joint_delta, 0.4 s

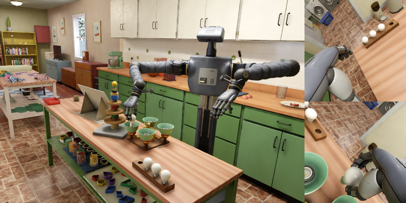R joints 72 81 -88 114 -130 52 -124, 504 -395 196, 0 0 -100, 99 -14 0, 39, tips 15 19 124, 23 72 125, 6 72 125, -10 43 56, -22 41 51. L joints 107 47 -107 104 83 -49 28, 573 142 317, 0 0 -100, -83 56 0, 96, tips 15 22 117, 21 -116 118, 4 -117 119, -12 -117 116, -28 -112 97. Torso joints 746. Base. Camera 1722 190 663, -91 -34 -26, -36 93 3

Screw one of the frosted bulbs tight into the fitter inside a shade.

R454633480575476416488485t501514497i499493499m500492498r500500500l501500500 L499499500498500500499500t501500500i500500500m500500500r500500500l500498498 B500500500
